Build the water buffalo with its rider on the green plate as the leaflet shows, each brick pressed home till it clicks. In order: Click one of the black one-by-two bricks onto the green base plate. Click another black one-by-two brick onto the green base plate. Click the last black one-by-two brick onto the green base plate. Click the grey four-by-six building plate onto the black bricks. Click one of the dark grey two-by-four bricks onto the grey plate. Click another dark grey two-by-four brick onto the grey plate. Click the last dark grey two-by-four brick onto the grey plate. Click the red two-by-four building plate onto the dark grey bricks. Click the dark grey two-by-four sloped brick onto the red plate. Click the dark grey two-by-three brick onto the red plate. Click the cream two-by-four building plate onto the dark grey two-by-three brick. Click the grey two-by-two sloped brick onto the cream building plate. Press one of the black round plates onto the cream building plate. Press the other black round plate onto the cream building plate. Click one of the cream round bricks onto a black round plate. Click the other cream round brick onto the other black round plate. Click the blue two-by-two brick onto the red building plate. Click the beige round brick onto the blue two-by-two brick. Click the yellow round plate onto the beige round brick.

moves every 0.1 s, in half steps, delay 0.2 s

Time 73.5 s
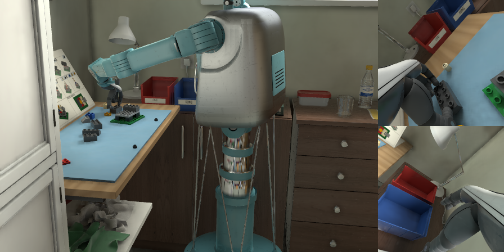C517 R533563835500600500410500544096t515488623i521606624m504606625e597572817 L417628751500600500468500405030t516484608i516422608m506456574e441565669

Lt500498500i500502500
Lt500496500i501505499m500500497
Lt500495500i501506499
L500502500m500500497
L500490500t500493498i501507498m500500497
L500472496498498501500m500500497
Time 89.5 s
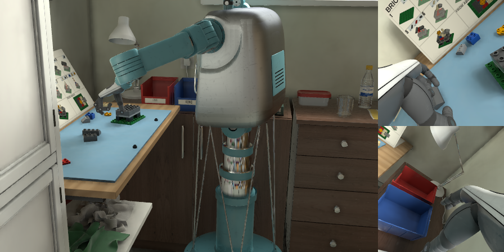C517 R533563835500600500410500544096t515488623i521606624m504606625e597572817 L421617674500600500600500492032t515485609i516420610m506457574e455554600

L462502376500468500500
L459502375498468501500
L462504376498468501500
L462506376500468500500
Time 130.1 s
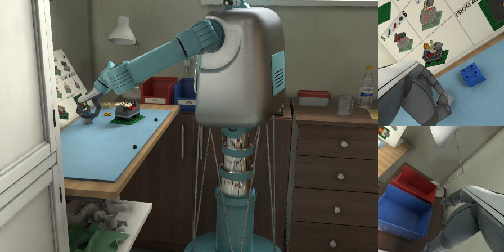C517 R533563835500600500410500544096t515488623i521606624m504606625e597572817 L396628707500600500599500511000t518465606i519445608m507456565e442571639

L500484500500506500500i499494500m500500504
L499486498500530500500t500501500m500500506
L501492497500554500500t500501501m500500506e500476453
L501496497499566498500t500506502i499493500m500500505
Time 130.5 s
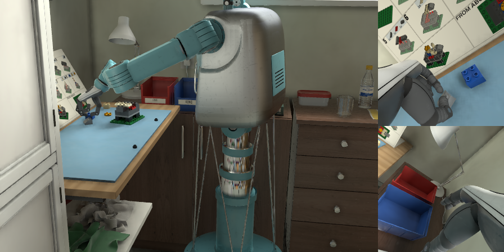C517 R533563836500600500410500544096t515488623i521606624m504606625e597572817 L396626707500600500600500502004t518468606i518440608m507457568e442570637

L501498497500570500500t499511501i499488500m500500502
L501500497500570500500t499510500m500500502
L500502496502570499500t499507500m500500502
L500504496501570497500t500503499
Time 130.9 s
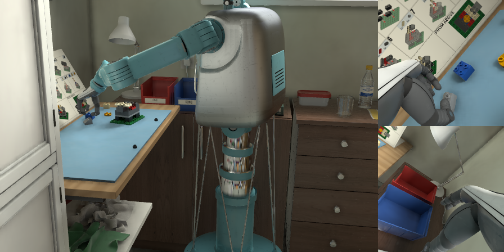C517 R533563835500600500410500544096t515488623i521606624m504606625e597572817 L396625706499600499589500454018t517476607i517429608m507457573e442565627

L501506497501568497500
L501506497502562499500
L498504497501556502500
L499502498501542502500e494490506
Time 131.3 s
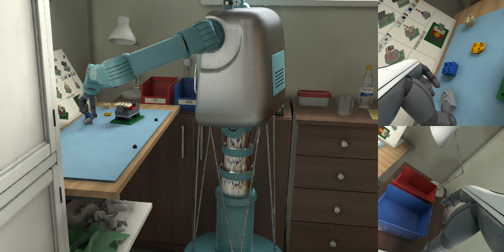C517 R533563835500600500410500544096t515488623i521606624m504606625e597572816 L397626706500600499557499418022t517479606i517427608m507457574e442562623

L500502500500526500500
L500502500500514500500
hold
L502502499500502500500
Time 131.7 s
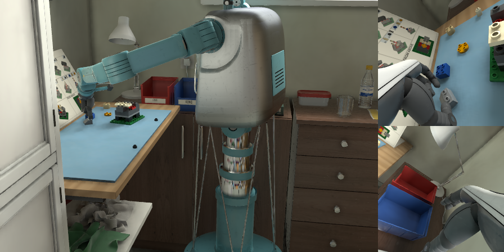C517 R533563835500600500410500544096t515488623i521606624m504606625e597571817 L396626706499600500538500407022t517479606i517427608m507457574e442560624

hold
L500500500
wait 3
L500510500499498498500
L502520499501496497500t500497500i500503499
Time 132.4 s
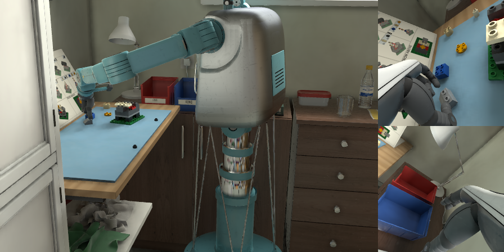C517 R533563835500600500410500544096t515488623i521606624m504606625e597571816 L396627706499600500537500407022t517479606i517427608m507457574e442561624

L503524501t500495500i500505499
L500518500i500505500
L500512500i500505500
L500506500t500503500i500500501
